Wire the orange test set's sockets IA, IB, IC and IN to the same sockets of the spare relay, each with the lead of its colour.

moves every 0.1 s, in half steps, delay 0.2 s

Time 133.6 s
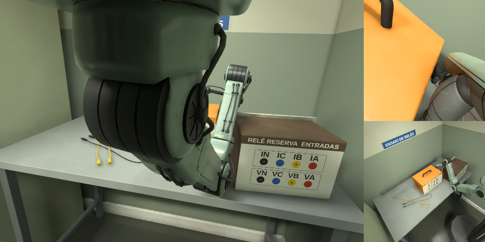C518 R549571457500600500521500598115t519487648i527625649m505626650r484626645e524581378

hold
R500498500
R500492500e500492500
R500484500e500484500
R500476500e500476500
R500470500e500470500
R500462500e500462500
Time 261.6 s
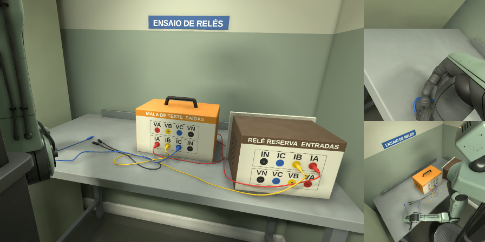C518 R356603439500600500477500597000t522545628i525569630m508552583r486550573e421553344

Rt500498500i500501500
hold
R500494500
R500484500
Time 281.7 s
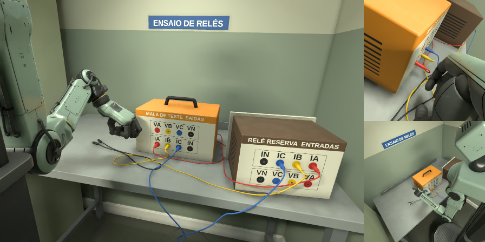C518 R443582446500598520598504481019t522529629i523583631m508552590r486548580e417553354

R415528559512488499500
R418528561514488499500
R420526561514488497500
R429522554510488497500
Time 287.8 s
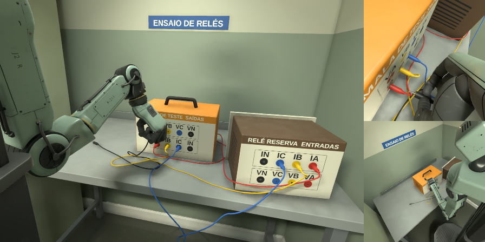C518 R477580432476594524591531472000t523543628i525566630m508554575r486552567e422553356

R603510478506504504500
R601524478504504506500
R595538478504504506500
R583548479504502506500
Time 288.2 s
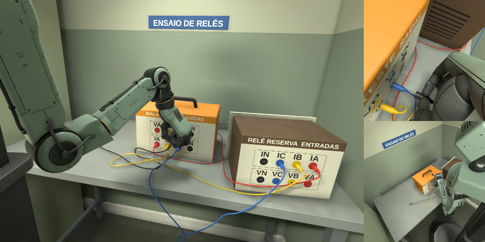C518 R497581428472592529589536471000t523543628i525566630m508554575r486552567e428552359

R567550482502502506500
R538540498500502504500
R497524522
R476510537500500498500
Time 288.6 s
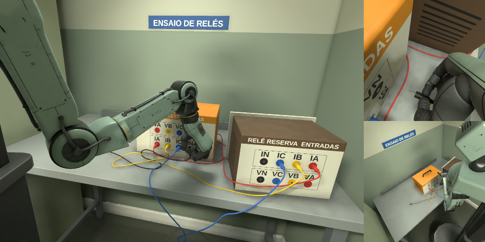C518 R513591424467589531586542471000t523543628i525566630m508554575r486552567e436551362

R474506538t502520488i505480486
R483504525t501517491i504483489m500501499r500500499
R495502510t501512493i503487492m500501498r500501498
Rt500509495i502490494
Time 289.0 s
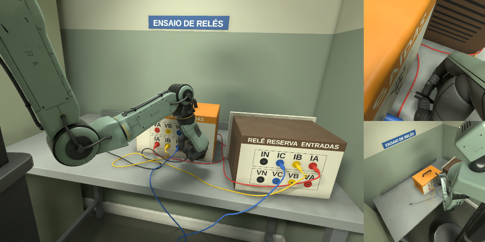C518 R509593431467589531586542471000t523543628i525566630m508554575r486552567e436550364

Rm501500500
Rm500500501r500499501
R502500504
R504498508500498500500
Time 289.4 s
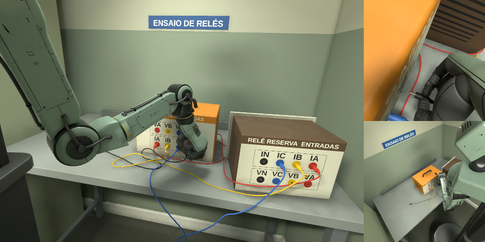C518 R509594432467589531586542471000t523542628i525566630m508555574r486553566e436550364

R507498512
R505500514
R503500512
R503498510
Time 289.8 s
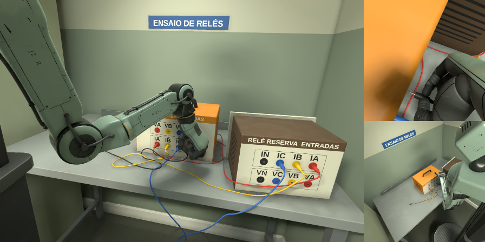C518 R510593434467589531586542472000t523542628i525566630m508555575r486552567e438550366

R502498508
R502500506
R500500506
Rt502512494i503488493m500499501
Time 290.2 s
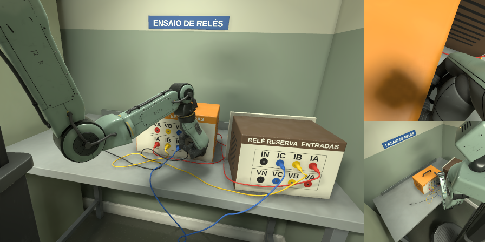C518 R510593435467589531586542472000t523542628i525566630m508555575r486552567e439549367

Rt502515493i503486491
Rt502517491i502483489
Rt503519490i498480485
Rt505518490i502481487
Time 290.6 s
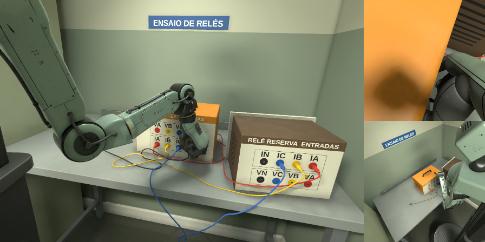C518 R510593436467589531586542471000t522543628i529566631m508554575r486552567e439549367

R500500502t505514493i503485491m500501498r500501498
R502502508t504509495i502489493
R505502514t503510495m500501499r500501500
R505502518t504513494i503487492m500500501r500500501
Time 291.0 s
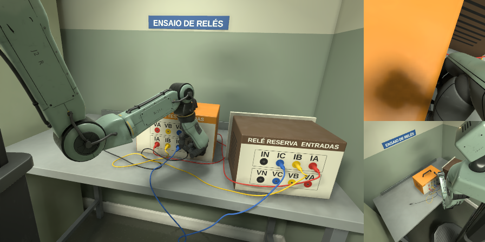C518 R510593436467589531586542472000t521543628i525566630m508554575r486552566e439549367

R503500520t505516492i504485490
R505500520t506518491i504483489r500499501
R505500520t506520489i504481486
Rt507523488i505479485
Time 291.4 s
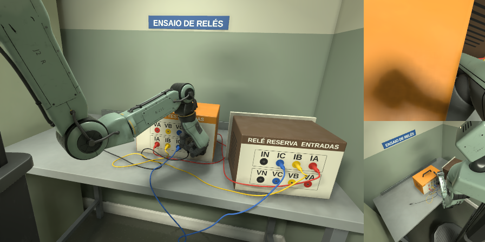C518 R511593438467589531586542471000t520543627i525566630m508555575r486553566e440549369

Rt506522487
hold
hold
R500498502t503512494i503488493
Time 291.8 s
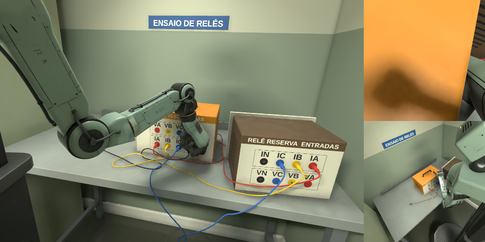C518 R511594439467589531586542472000t520543627i525566630m508555575r486552567e441548369

R500498496t500499500i500499500
R502490494i498500500
R505478490i494501499
R507472476t499499500
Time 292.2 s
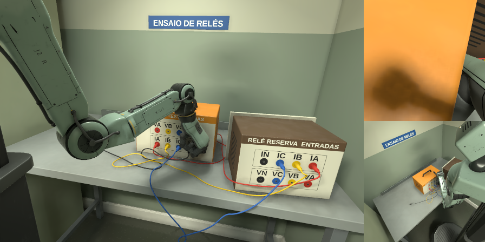C518 R511593439467589531586542471000t521542628i529566631m508555575r486552567e440549369

R506470466t500498500i499502499m500499501r500499501
R501474454t501494501i499508500m500499506r500498506
R497478446t502495501i499508500m500500508
R495486452m500501508r500499506
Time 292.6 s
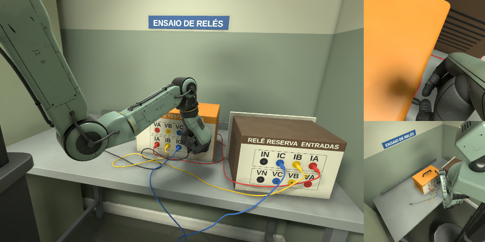C518 R512587433467589531586542472001t520541627i525568630m508554576r486551568e440549367

R494492464t501500500m500500507r500499507
R497496482t501501500m500500503r500499506
Rm500500503
Rm500500502r500500502
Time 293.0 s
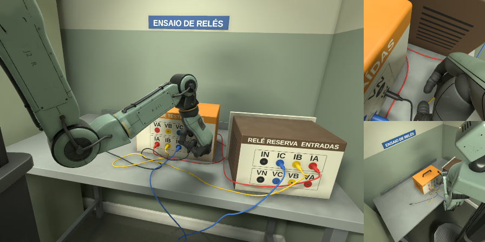C518 R511584423467589531586542472009t522537628i524575630m508554585r486549577e437550362

R500500500
R496498500t500498500i500502500m500499502
R478490507498496498500t500497500i500503500
R457484519498494494500
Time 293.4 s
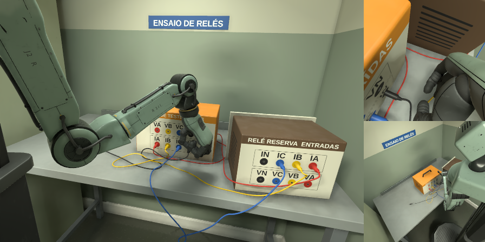C518 R511584423467589531586542472008t523537628i524575630m508554588r486549580e437551362

R432480528496492492500m500500501
R414480533494488492500
R406486534494486492500
R404494534496488494500
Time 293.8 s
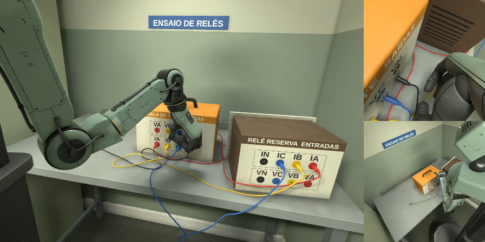C518 R500581428470591527589537475012t522535628i524578630m508553589r486549580e433551361

R404498532496488494500
R404502530496486494500
R403504528496486494500
R403506528496486496500
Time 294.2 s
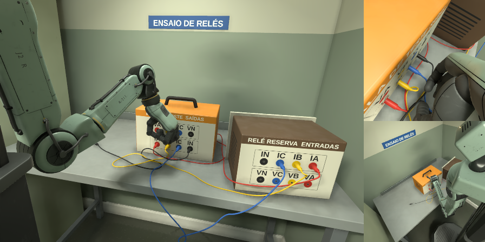C518 R479579435473594520594530482012t522535628i524578630m508553589r486549580e424553359

R401506526498486496500
R401508524500488494500
R401510522500488494500
R401512520500486496500
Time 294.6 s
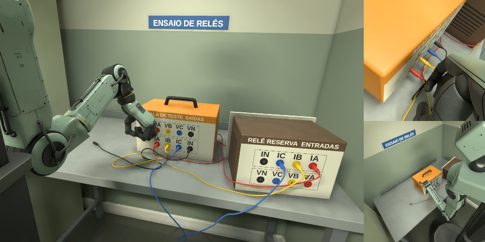C518 R457581441477596515597525491012t523535628i524578630m508553589r486549580e420553355

R403514522502484496500
R405516528504482494500
R410520539508478494500
R415524551511474491500
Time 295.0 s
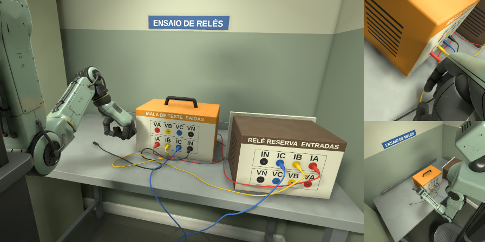C518 R436583445481597513598519502012t523535628i524578630m508553589r486549580e417553353

R421526557517470491500
R425528559520468493500
R437526550522468495500
R448524541522472495500
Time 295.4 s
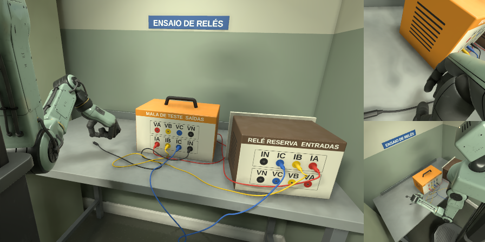C518 R416589458486597520596509526012t523535628i524578630m508553589r486549580e416553354

R462520526518478497500
R473514518514484499500
R489508509508492500500
hold
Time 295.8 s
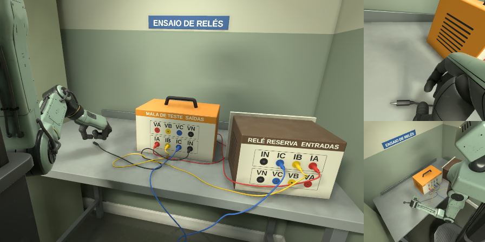C518 R407593465485595529591501542012t523535628i524578630m508553589r486549580e416553352

R500500500
hold
R500502502
R497512512
R491522523
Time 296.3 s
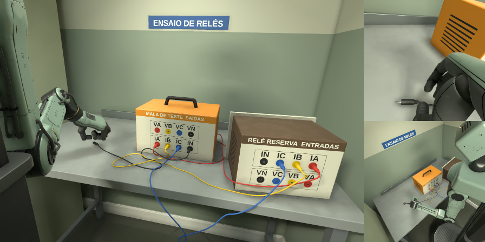C518 R406594466485594530590500544012t523535628i524578630m508553589r486549580e416553350

R488528527502498500500
R488528527
R493528514500500500500
R498526504
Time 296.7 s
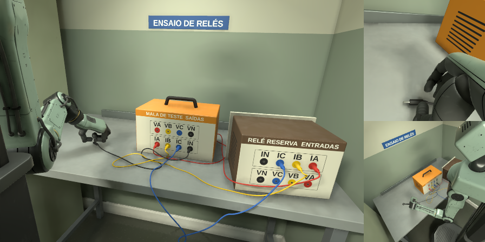C518 R404599471485594531589500545012t523535628i524578630m508553589r486549580e415553354

R502522500
R502516500
R500508500
hold
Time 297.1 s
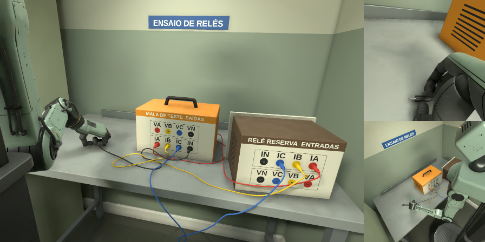C518 R404604472485594531590500545012t523535628i524578630m508553589r486549580e415553356

Rt499499501i499500500
hold
Rt500501501i500499500
Rt500504501i501496501
hold
Ri501495500
Rt499502500i500495500
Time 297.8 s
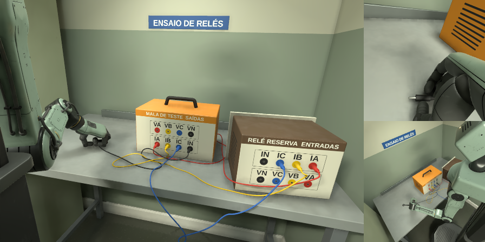C518 R404604472485594531590500545008t523537629i524575631m508553589r486549580e415553356

Ri500495500
Rt499502500i500495500
Rt500502500i501495500
Rt500503500i501495500
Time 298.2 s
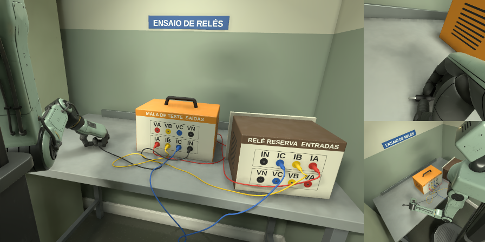C518 R404605472485594531590500545003t523539628i524570631m508553589r486549580e415553356

Rt500503499i501496498
Rt501513494i502488492m500500497r500500497
Rt503521488i504481486m500500496
Rt503523486i505480485r500500496
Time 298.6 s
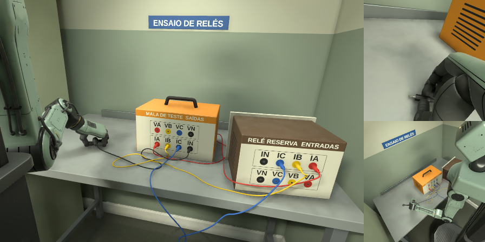C518 R404604472485594531590500545000t523541628i525567631m508553589r486549580e415553356

R500492500t502523487i504479487m500500496r500500497
R500482500t501518491i503483490m500500496r500500497
R500472500t501514493i503486493r500500497
R504466496498502500500t500510495i501490495m500500496r500501497
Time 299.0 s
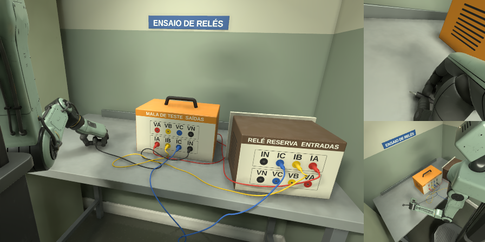C518 R404604472485594531590500544000t524543628i525566630m508553584r486549575e415553355

R523466477492508500500m500500496r500501497
R545468453484516501500i502490494r500501497
R562470436478522499500t501512494i503488493m500500497r500501497
R570470430476526499500t501515492i503486491m500501497r500501497
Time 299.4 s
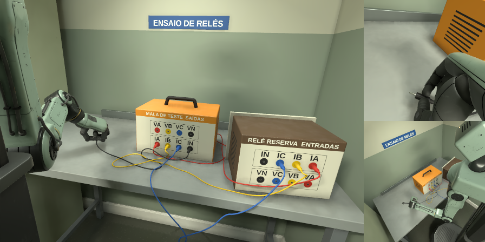C518 R407597468486595528591502541000t523542628i525566631m508553579r486550571e415553355

R576470431474526500500t501517491i502484490
R580472435474524502500t503520489i499483489r500501498
R585474443476522501500t504522487i503480487
R591476446480520499500t504524485i504478484
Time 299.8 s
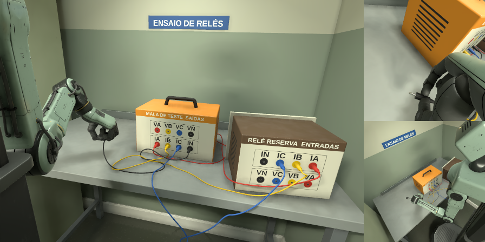C518 R423590452489598513597508522000t522543628i526565630m508554576r486551568e416553352

R595480452482518499500i505478484
R597482454484516501500
R599482454488514501500
R599482454490512499500
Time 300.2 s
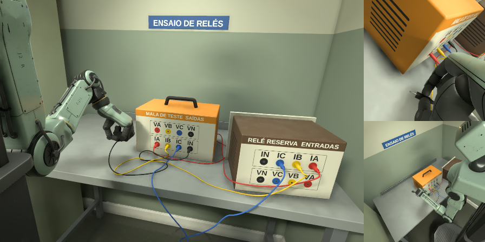C518 R443585440488599501599512507000t522543628i525566631m508554576r486551567e417553352

R599482454492512498500
R597482452494512498500
R597486448496510498500
R595486446496508496500
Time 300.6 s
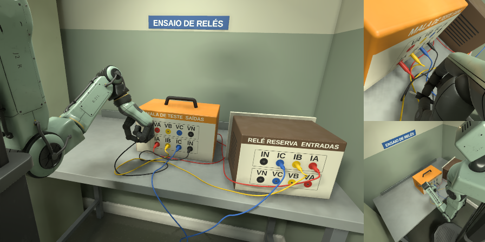C518 R464581430486599496599514497000t522543628i525566631m508554576r486551567e419553353

R593486442498508496500
R592486438498510496500
R590488434498510496500
R588488435500508494500
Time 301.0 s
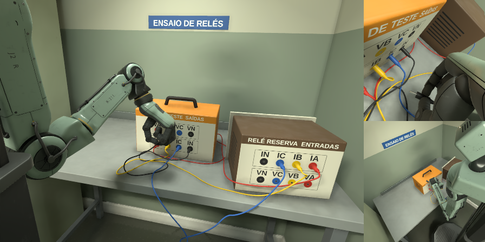C518 R484578417486599495599514490000t522543628i525566631m508554576r486551567e420553353

R588490433502508494500
R586490431502508494500
R586492431502508492500
R586494431501506490500
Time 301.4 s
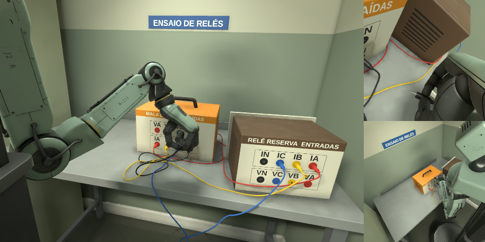C518 R503575403488599497598512484000t522543628i525566631m508554576r486551567e423553353

R586496431503506488500
R586498433505504488500
R590500436505502486500
R593502440507502484500
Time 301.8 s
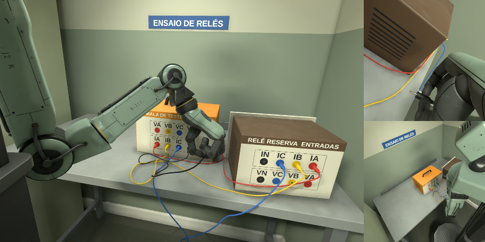C518 R522574388494600500598506480000t522543628i525566631m508554576r486551567e427553353

R595506448509500479500
R600506456511498477500
R600508462515496475500
R600510466516496471500
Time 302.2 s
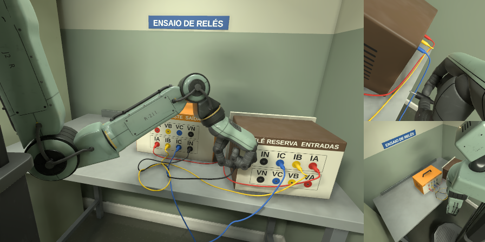C518 R546575375507599508598495480000t522543628i525566631m508554576r486551567e434552352

R588512471516498471500
R571510480515498475500
R536506502509500483500
R503504524
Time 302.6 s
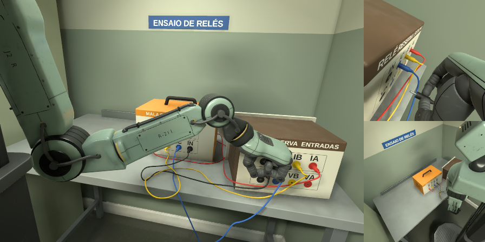C518 R564577370522596518596481481000t522543628i525566631m508554576r486551567e438551351

R492504533t504522487i505479486
R494502526t503518490i504483489m500501498r500501499
R497500514500500498500t503514492i503486491m500501497r500501498
Rt502510495i502490494r500501499
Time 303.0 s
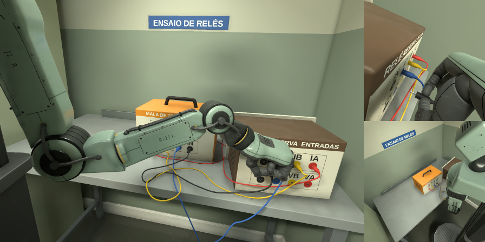C518 R566578375527594520595477481000t523543628i525566631m508554576r486552567e438551351

R500500500m500499500
Rr500500501
hold
hold
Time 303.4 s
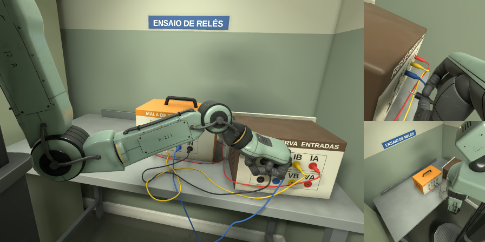C518 R565578376528594521595476481000t523543628i525566631m508554574r486553566e437551351

R503496518496496500500
R504492534492492500500
R504492532
R501498520498498502500
